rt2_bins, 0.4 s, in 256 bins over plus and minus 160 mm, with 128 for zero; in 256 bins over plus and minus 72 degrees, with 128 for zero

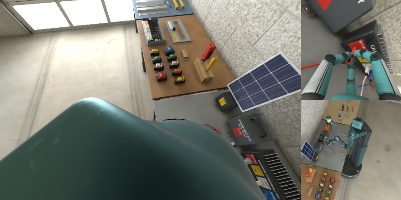R 377 -347 51, 65 -59 -48, -40 -80 44, 4, tips 0 -7 152, 15 9 152, -6 3 151. Base. Head 41 64. Camera 75 42 720, 33 29 -90, 66 -75 0

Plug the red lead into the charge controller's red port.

0 132 125 127 128 128 128 255 128 128 128 128 128 128 128 128 128 128 128 128 128 128
